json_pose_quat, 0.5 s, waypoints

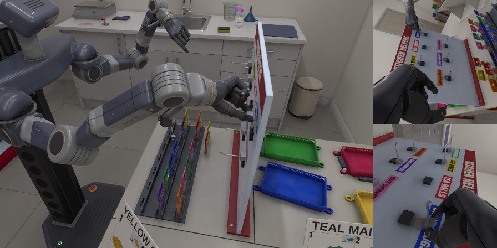R 761 -194 432, 85 0 -53, 0 100 0, 6, tips 15 32 124, 15 61 125, 6 45 63, -10 43 56, -22 42 51. L 500 340 383, 60 0 -80, -29 93 -22, 16, tips 15 -25 124, 15 -69 126, 6 -43 74, -10 -40 66, -21 -39 59. Base. Camera 705 -726 788, -15 78 -60, 98 18 0
{"right": {"position": [0.761, -0.194, 0.432], "rotation": [0.485, 0.000, 0.874, 0.001], "gripper": 0.006, "thumb": [0.015, 0.032, 0.124], "index": [0.015, 0.061, 0.125], "middle": [0.006, 0.045, 0.063], "ring": [-0.010, 0.043, 0.056], "little": [-0.022, 0.042, 0.051]}, "left": {"position": [0.500, 0.340, 0.383], "rotation": [0.311, -0.178, 0.932, -0.061], "gripper": 0.016, "thumb": [0.015, -0.025, 0.124], "index": [0.015, -0.069, 0.126], "middle": [0.006, -0.043, 0.074], "ring": [-0.010, -0.040, 0.066], "little": [-0.021, -0.039, 0.059]}, "base": [0.000, 0.000, 0.000]}

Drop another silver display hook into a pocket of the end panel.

{"right": {"position": [0.769, -0.195, 0.410], "rotation": [0.473, -0.010, 0.881, 0.009], "gripper": 0.000, "thumb": [0.015, 0.038, 0.123], "index": [0.016, 0.055, 0.123], "middle": [0.006, 0.045, 0.064], "ring": [-0.010, 0.042, 0.056]}, "left": {"gripper": 0.015, "thumb": [0.016, -0.025, 0.124], "index": [0.016, -0.068, 0.125], "middle": [0.006, -0.043, 0.075], "little": [-0.022, -0.039, 0.059]}, "base": [0.000, 0.000, 0.001]}
